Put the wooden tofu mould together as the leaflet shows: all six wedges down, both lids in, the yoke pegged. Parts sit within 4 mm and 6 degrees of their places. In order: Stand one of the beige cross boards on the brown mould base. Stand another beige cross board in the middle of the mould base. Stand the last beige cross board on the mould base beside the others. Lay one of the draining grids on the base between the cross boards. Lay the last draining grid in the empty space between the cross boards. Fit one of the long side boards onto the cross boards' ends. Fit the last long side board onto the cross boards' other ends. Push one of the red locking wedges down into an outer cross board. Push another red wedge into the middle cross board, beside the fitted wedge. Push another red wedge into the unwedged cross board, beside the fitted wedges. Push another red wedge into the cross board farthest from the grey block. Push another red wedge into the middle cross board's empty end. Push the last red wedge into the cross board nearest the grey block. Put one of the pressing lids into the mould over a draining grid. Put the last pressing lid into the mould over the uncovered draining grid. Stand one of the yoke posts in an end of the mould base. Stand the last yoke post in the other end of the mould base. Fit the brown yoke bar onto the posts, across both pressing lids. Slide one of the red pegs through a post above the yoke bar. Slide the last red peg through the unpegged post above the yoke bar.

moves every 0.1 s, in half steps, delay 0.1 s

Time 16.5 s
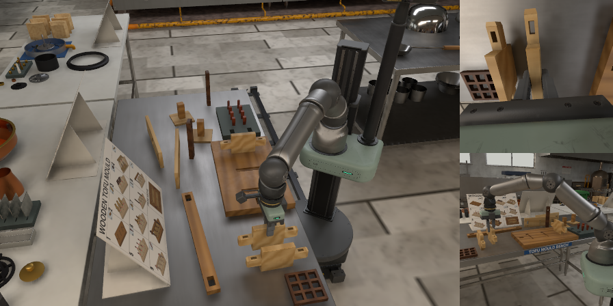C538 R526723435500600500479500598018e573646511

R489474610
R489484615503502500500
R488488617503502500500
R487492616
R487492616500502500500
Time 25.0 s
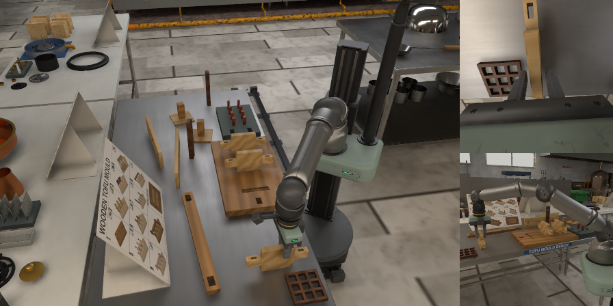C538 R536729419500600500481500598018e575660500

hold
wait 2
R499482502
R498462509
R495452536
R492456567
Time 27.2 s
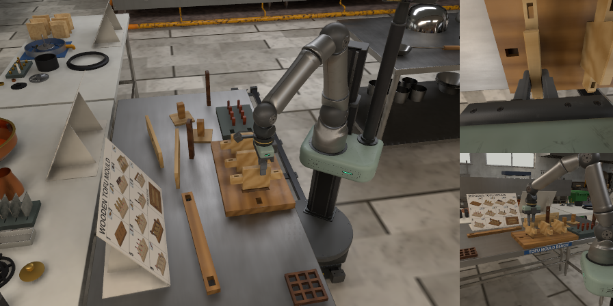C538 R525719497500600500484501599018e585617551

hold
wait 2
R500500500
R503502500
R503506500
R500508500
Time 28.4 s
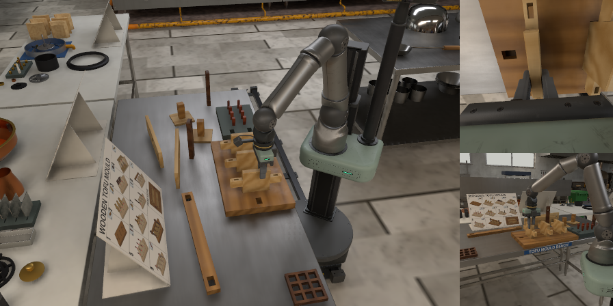C538 R525723497500600500484500599018e584618549

R500506500
hold
hold
R500500500
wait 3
R500500500500500500516
hold
hold
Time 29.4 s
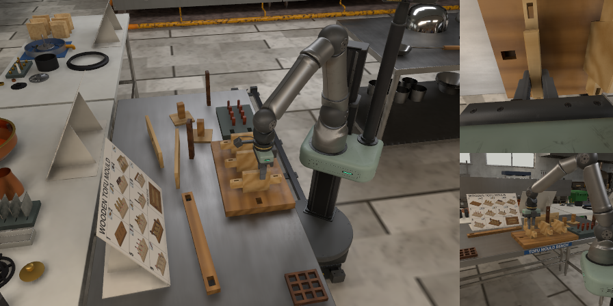C538 R525724497500600500484500599018e583618549

hold
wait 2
R500480500
R500460500
R500450497
R503454490500496500540
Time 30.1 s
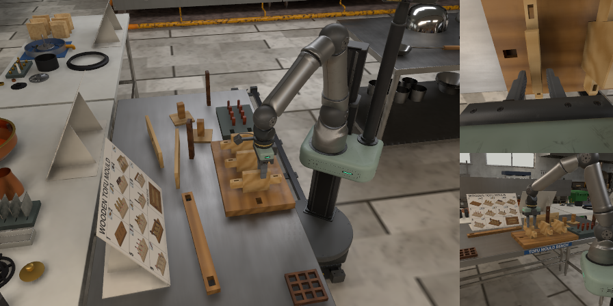C538 R525719497500600500484501599034e585617550

R510464465502488501540
R518478438502480501540
R522496416500472500536
R525504408499464502500
R525510405499460502500
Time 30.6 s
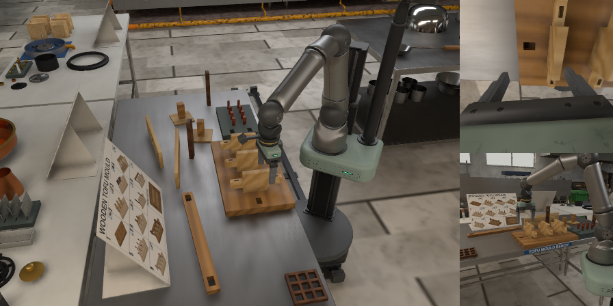C538 R529711485500600500469500595109e585618547

R525514408498456503500
R523516411498454503500
R524516413498454503500
R523518414499452502500
R522520416497452500500
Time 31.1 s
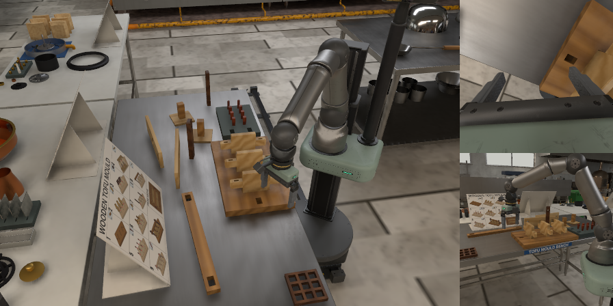C538 R535715460498600498433500575110e581625533

R522520416496452502500
R522520416496452502500
R523522414496452502500
R523524414496454502500
R525524415497454500500
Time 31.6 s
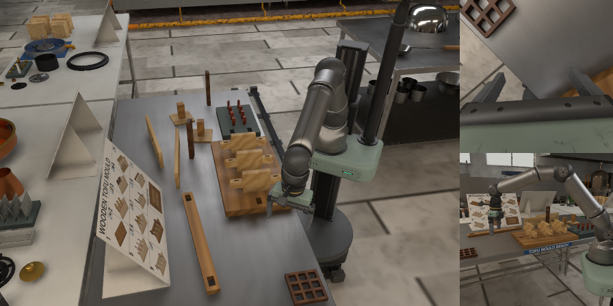C538 R541721437498600495407500537110e577636519

R523528414497456500500
R523532411497458500500
R523536411496462499500
R518540421497470500500
R514540435497476500500
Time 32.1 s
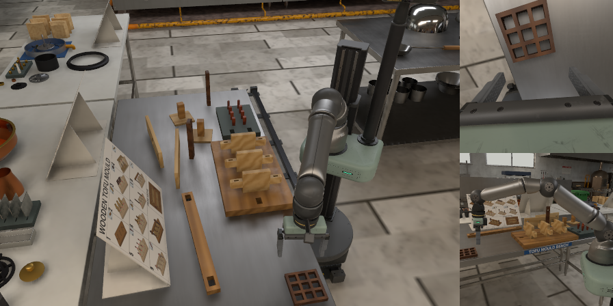C538 R548729413501600493400500496110e574656503

R510534457497484500500
R503526477497492500500
R503514490
hold
R498500499500500500500
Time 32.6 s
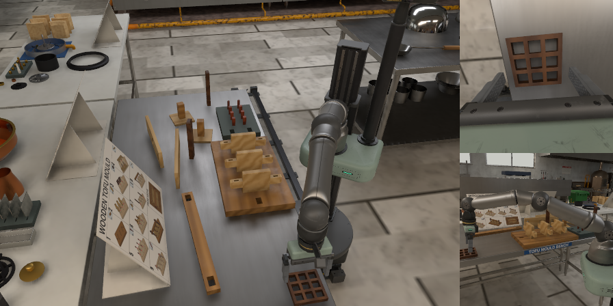C538 R551737402501600491401500483110e574671494

hold
hold
R502518501
R500536500
R498540499
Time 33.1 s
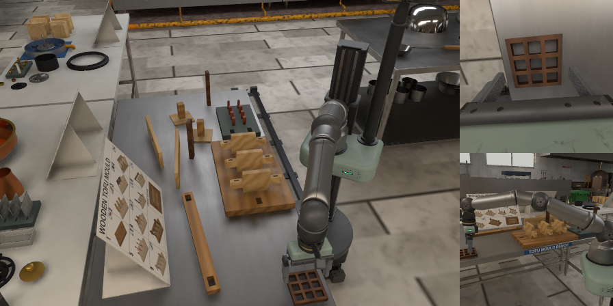C538 R551738402501600491401500483110e574671494

R500530500
R500516500
hold
hold
R500500500500500500460
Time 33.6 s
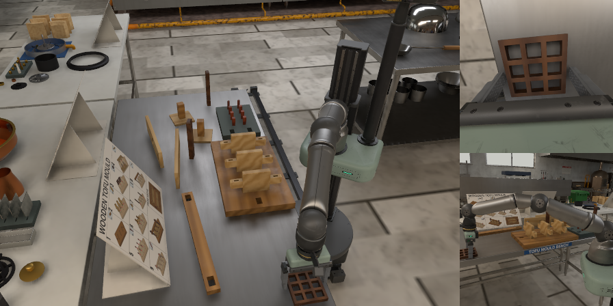C538 R550745402501600491401500483110e574673493

R500500500500500500460
R500500500500500500460
R500500500500500500490
R500500500500500500490
R500500500500500500490
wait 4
R500480503
R500456510
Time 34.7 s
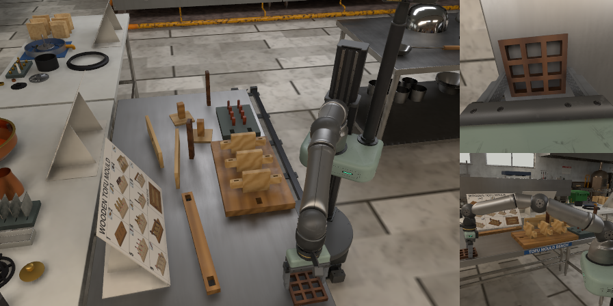C538 R550744402502600492401500483097e574673493

R493438535
R485432562
R478434584
R475446595
R470456601
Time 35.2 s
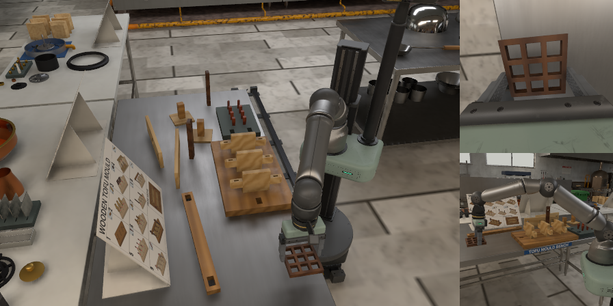C538 R547728417501600491401500483097e573654505

R470460605
R468466607
R468470607
R468472607
R468474607
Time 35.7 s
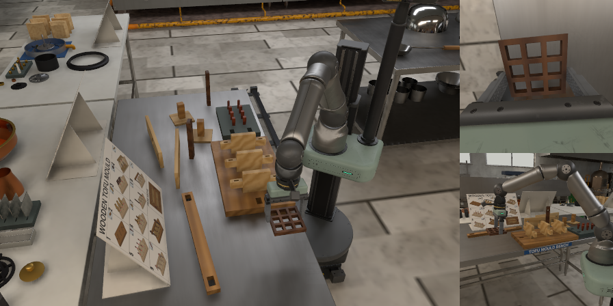C538 R538718446501600491401500483097e573632527

R467476608
R467478608
R467478608
R467480608
R467482608
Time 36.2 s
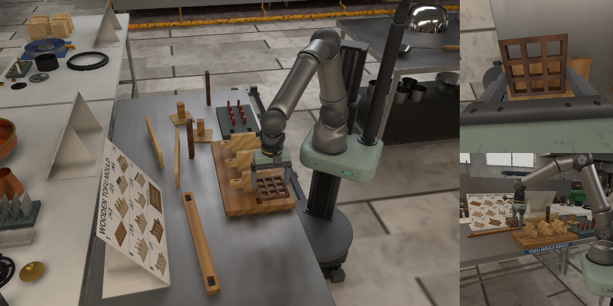C538 R529712476501600491401500483097e577621547

R467484608
R467488608500502500500
R467494606
R471502594
R476512577
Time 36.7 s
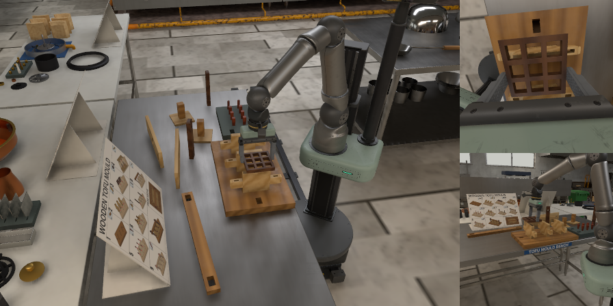C538 R519710507501600490401500484097e584615563

R487520550
R493522522
R498514506
hold
hold
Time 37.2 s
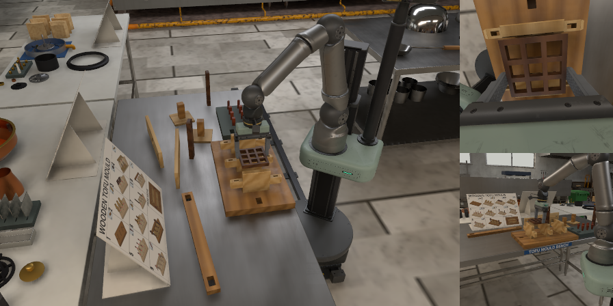C538 R517714514501600491401500484097e584615565

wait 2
R500502500
R500504497
R500508497
R500510500
R500510500
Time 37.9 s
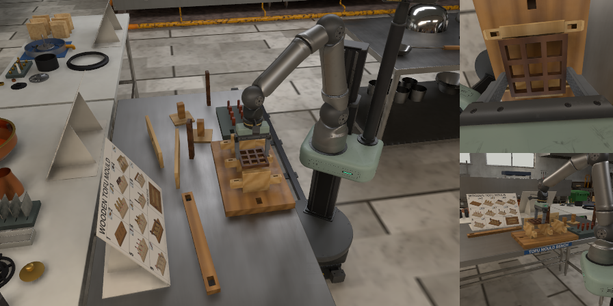C538 R517714514501600491401500484097e583615564

R500510500
R500510500
R500508500
R500506500
R500504500
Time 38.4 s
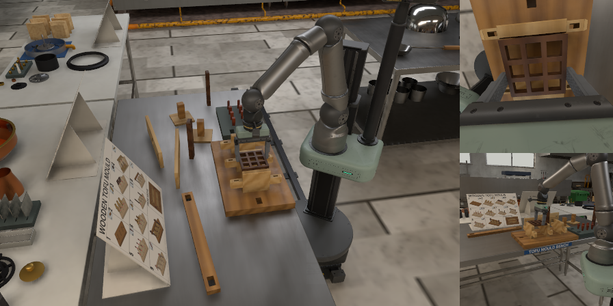C538 R517717514501600491401500484097e582615564

R500502500
hold
hold
R500518500
R500538500
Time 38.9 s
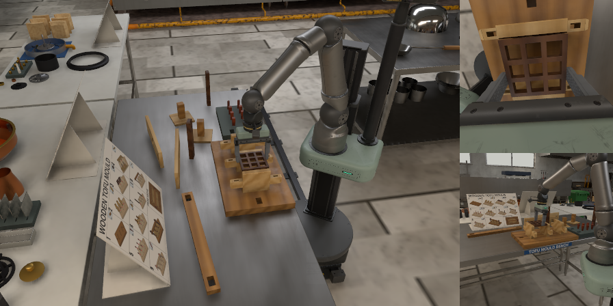C538 R517719514501600491401500484097e581615563

R500550500
R502554501
R500554500
R500552500
R500542500
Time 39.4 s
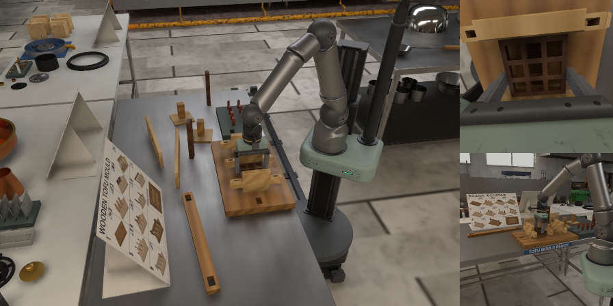C538 R517732514501600491401500484097e576618560

R500530500
R500516500
hold
hold
R500500500
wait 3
R500500500500500500513
hold
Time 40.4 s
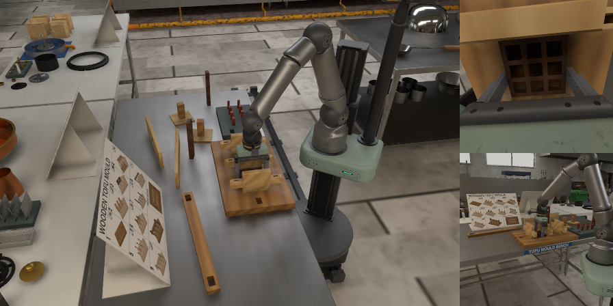C538 R517738514501600491401500484097e572619558

hold
hold
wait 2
R500476500
R500448497
R501420486497502500500
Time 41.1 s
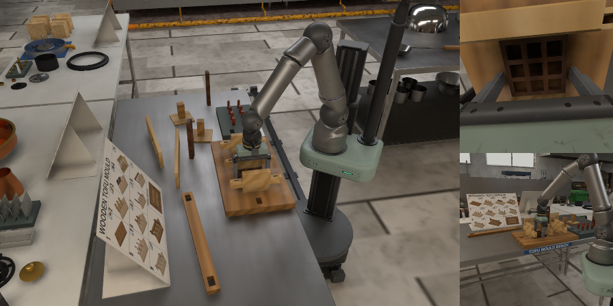C538 R517734514501600491401500484110e575618559

R502402468494506498500
R504402442490506497500
R505416418487506497500
R508436398487508497500
R508452388486508499500
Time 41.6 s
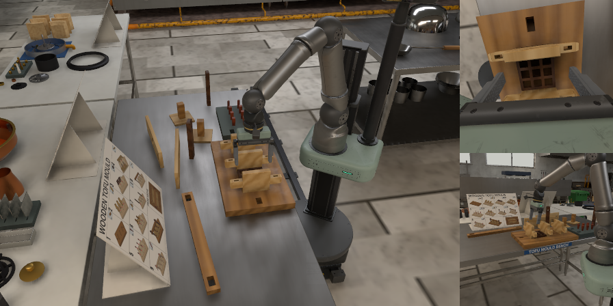C538 R518710499502598483401500489110e581616560

R507466379483510499500
R507476379481510498500
R507484376481510498500
R507490376480510500500
R507494376479510501500
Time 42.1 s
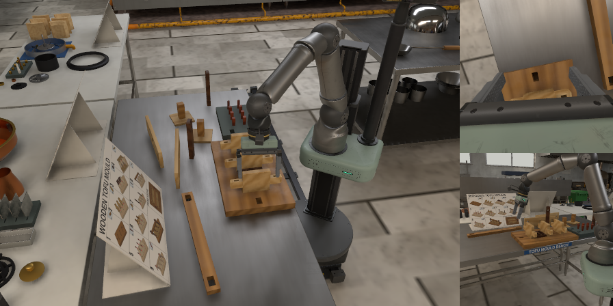C538 R520702469501595469400501497110e577619552

R507498376479512501500
R505502375479512501500
R504504377478510503500
R505506378478512503500
R505508378478512503500
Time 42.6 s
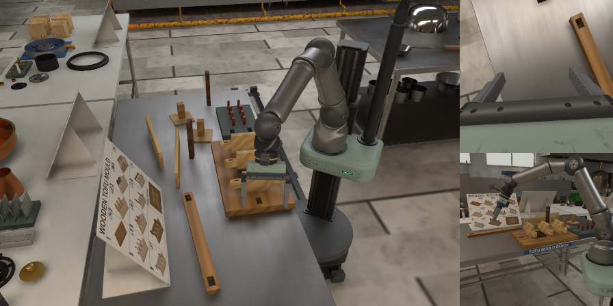C538 R522702435497588452400500507110e571627538

R503514378479510504500
R503518378479510504500
R503524378481512505500
R503530381481512505500
R503540384482510504500
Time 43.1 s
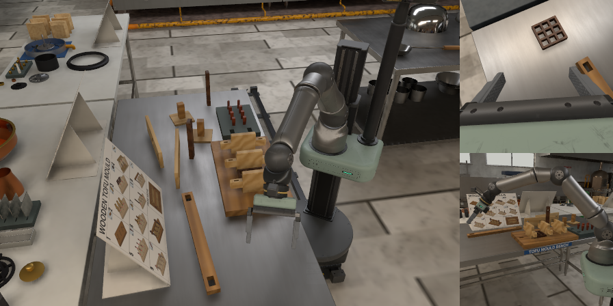C538 R524706402489577438402500518110e569641518

R500550389484508505500
R498564398484508505500
R498576408486508505500
R495582431488506506500
R497582452489506504500
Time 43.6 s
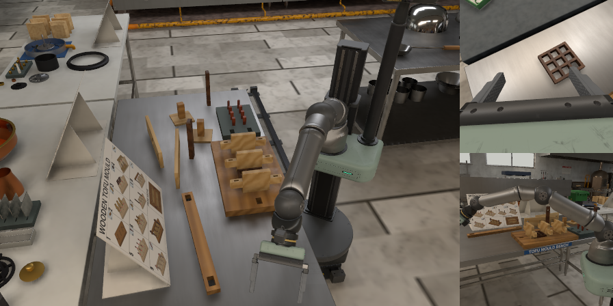C538 R525720373481567429403500526110e570667498

R494562472
R495544486496502502500
R495522496
hold
R499500502
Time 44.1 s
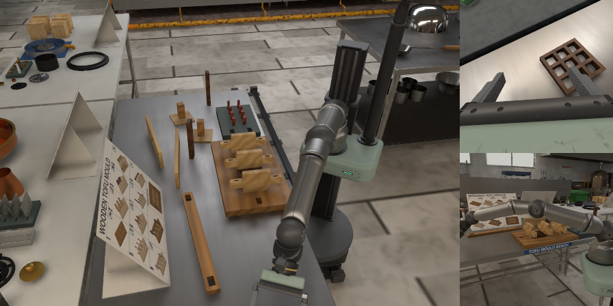C538 R524735366478563426404500529110e570681492

hold
R500502500
R500514500
R497528500
R497532500
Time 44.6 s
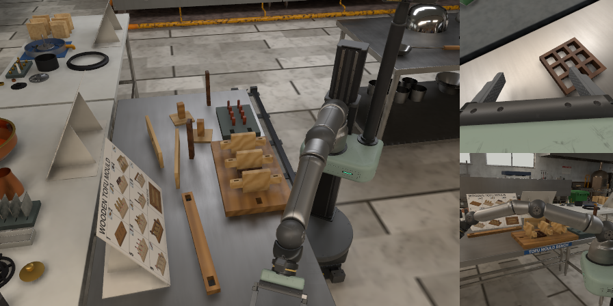C538 R524737366478563426404500529110e570682492

R500528503
R508516516503498500500
R513504533507496498500
R522500550511494496500
R531502562514490495500
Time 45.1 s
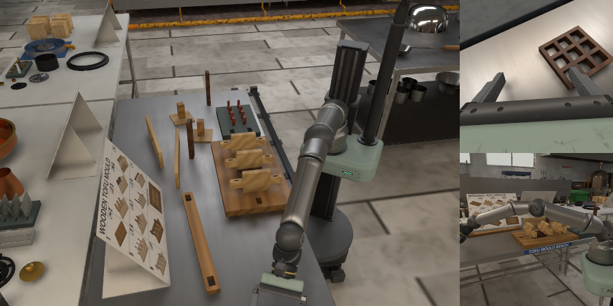C538 R525742370479565427404500527110e569678493

R534502571515490497500
R532504573516492495500
R533506568516492495500
R530504569515490497500
R532504570515490497500
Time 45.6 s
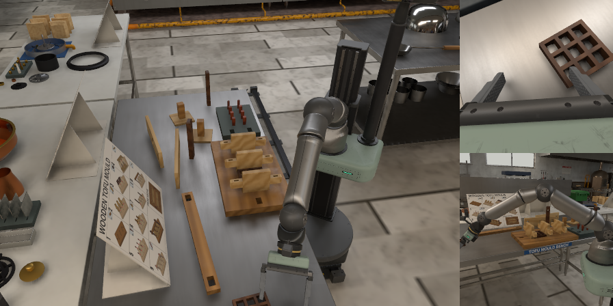C538 R534742388487574434402499519110e568659503

R530502569515492497500
R532502567516492495500
R530502569517490498500
R528500569517490498500
R530500569515492497500
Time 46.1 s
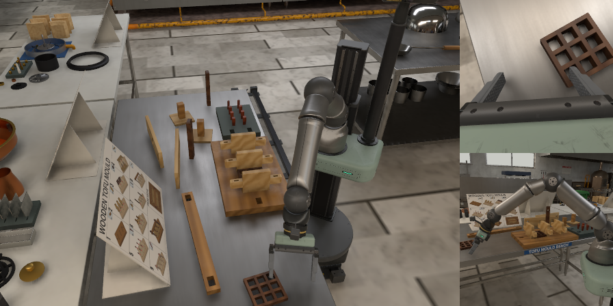C538 R542743407494583445400499510110e569646513

R532502567514492498500
R530502563516492499500
R522502550513494500500
R514500534508494499500
R507500518
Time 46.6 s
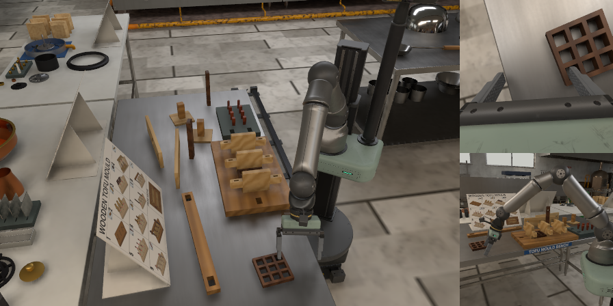C538 R550743424498590456400500502110e573637520

hold
hold
hold
R500480500
R498462499502500501500
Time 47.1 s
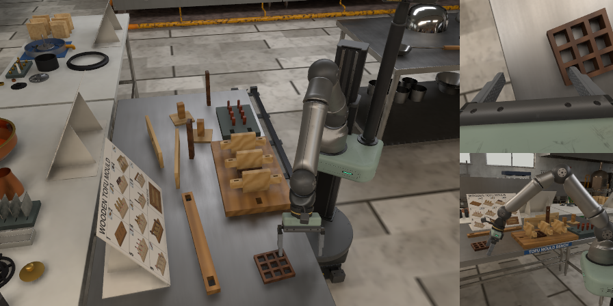C538 R551743427500591458400500501110e573636521

R486462495507496500500
R473474486517488501500
R451488478532480502500
R438500472543472503500
R431508472544472506500
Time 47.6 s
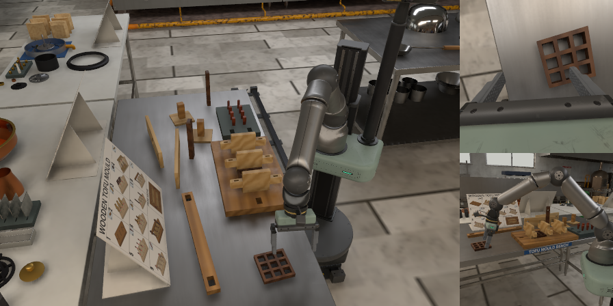C538 R543735423502597474401499489110e572640518

R438508475537476508500
R455506480525484507500
R470506487515490504500
R485502493
hold
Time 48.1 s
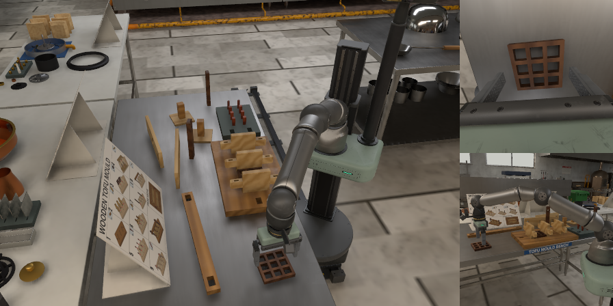C538 R530737418500600500404500473110e566665500

hold
hold
R500518500
R500536500
R500540500
R500530500
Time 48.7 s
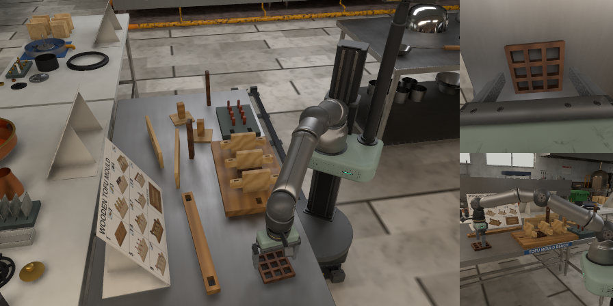C538 R530741417500600500404500473110e566667500

R500516500
hold
R500500500
R500500500500500500460
R500500500500500500460
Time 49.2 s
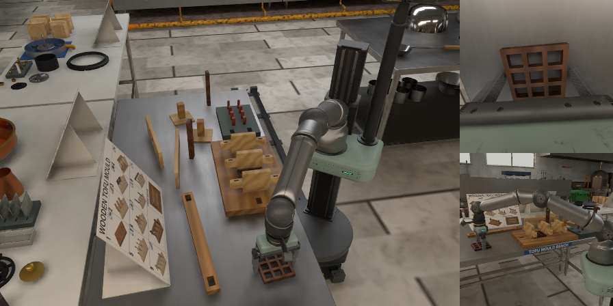C538 R530745418500600500404500473110e565669499

R500500500500500500460
R500500500500500500490
R500500500500500500490
R500500500500500500490
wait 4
R500478500
R501452506
R501426521500502500500
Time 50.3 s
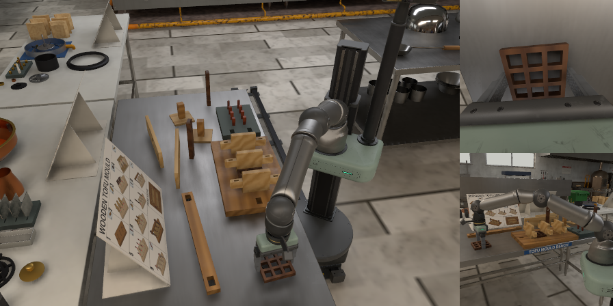C538 R530742418500600500404500473097e565668499

R499410537
R498408559501502498500
R496420575501502498500
R491434591
R490446601500502500500
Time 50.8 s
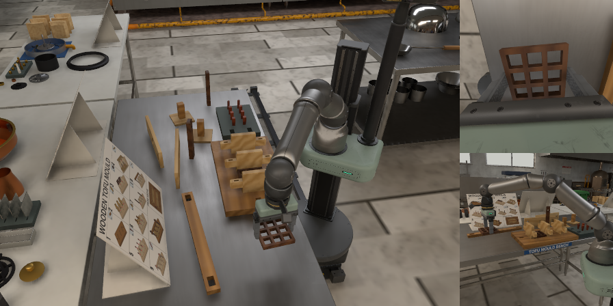C538 R529719432500600500403500474097e567649511

R487460606500504500500
R486470610501504498500
R483478613503504500500
R483484613
R485490612500504500500
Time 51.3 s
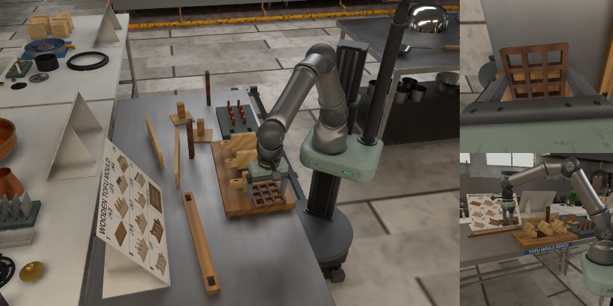C538 R525710462500600500403499477097e572629534

R483494613
R482496615501504498500
R482498612
R482500612
R483500613502504501500
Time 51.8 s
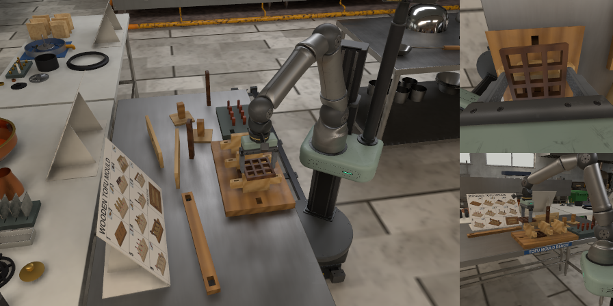C538 R520709493500600499402500480097e579619552

R483502613
R482504615500502500500
R482504615501502498500
R484506609501504498500
R486508597
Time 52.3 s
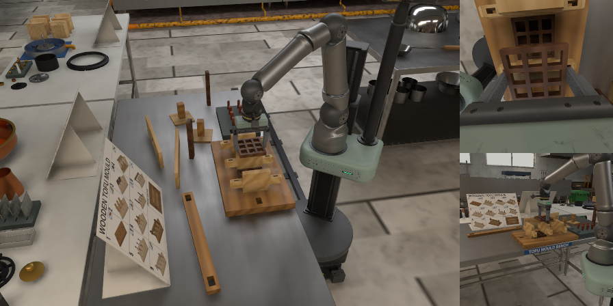C538 R515710525500600500401500483097e586614565

R486510580
R491514551
R496516528
R499510512
hold
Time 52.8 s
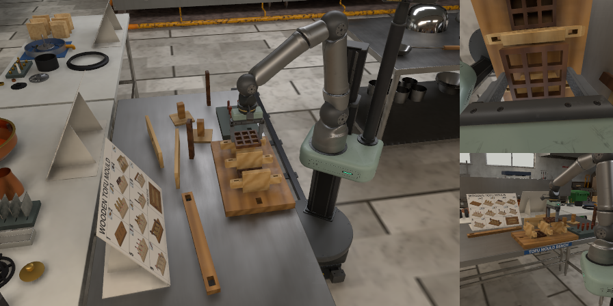C538 R513714540500600500401500484097e588613569

hold
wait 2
R501502498
R501504498
R500506497
R498508499
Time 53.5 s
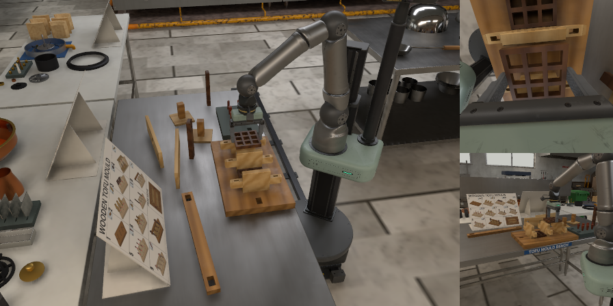C538 R513715540500600500401500484097e587613569

R500510500
R502510501
R500510500
R500508500
R500506500
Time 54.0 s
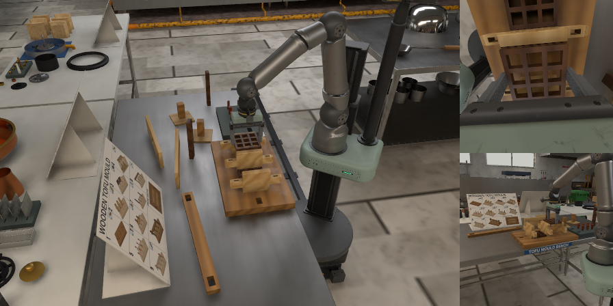C538 R513717540500600500401500484097e586614569

R500504500
hold
hold
hold
R500520500
R500538500
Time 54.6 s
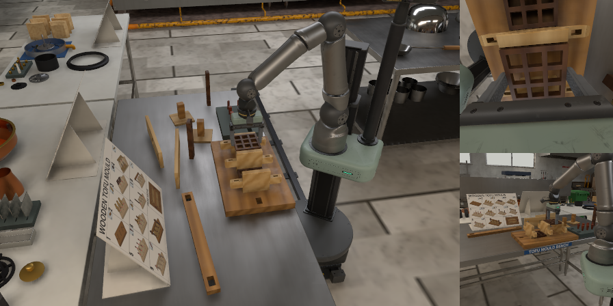C538 R513718540500600500401500484097e585614568

R500550500
R500552500
R500554500
R500552500
R500542500
